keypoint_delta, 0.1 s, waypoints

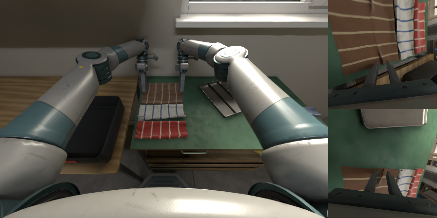R 119 510 565, 0 89 -46, 0 -46 -89, 31. L -133 509 564, -1 89 -46, -1 -46 -89, 30. Base. Head 0 52. Camera 551, 0 79 61, 100 0 0

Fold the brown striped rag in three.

R500486510497509572502533551 L501487510498533552501510573 B500500500 E501500
